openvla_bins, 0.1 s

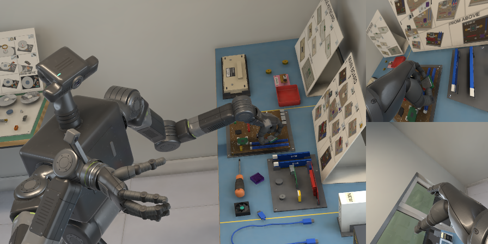R -44 120 1182, 98 -17 -5, 6 63 -78, 96, tips 15 -12 123, 21 106 124, 4 106 125, -13 107 122, -28 104 102. L 327 67 2163, 15 80 59, -79 46 -41, 18, tips 17 -24 106, 17 -69 108, 6 -44 64, -10 -42 58, -22 -41 52. Base. Camera 1435, -16 -79 -59

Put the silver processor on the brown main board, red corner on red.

128 128 128 128 128 128 255 128 128 128 128 128 128 128 128 128 128 128 128 128 128 128 128 120 141 130 138 136 8 128 128 128 128 128 128 128 128 128 128 128 128 128 128 128 128 128 128
